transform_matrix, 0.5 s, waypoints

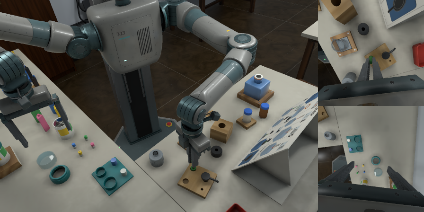R 438 -455 258, 0 0 -100, 0 -100 0, 128. L 651 -34 59, 0 0 -100, 100 9 0, 11. Base. Camera 1116 -310 833, -70 26 -67, 44 89 -11
right matrix: 1.000 0.000 -0.002 0.438 0.000 -1.000 0.003 -0.455 -0.002 -0.003 -1.000 0.258; gripper: 0.128
left matrix: -0.086 0.996 -0.001 0.651 0.996 0.086 0.002 -0.034 0.002 -0.001 -1.000 0.059; gripper: 0.011
base: 0.000 0.000 0.000

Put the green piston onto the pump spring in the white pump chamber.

right matrix: 1.000 0.000 -0.001 0.438 0.000 -1.000 0.002 -0.454 -0.001 -0.002 -1.000 0.258
left matrix: -0.086 0.996 -0.001 0.647 0.996 0.086 0.002 -0.028 0.002 -0.001 -1.000 0.110; gripper: 0.009
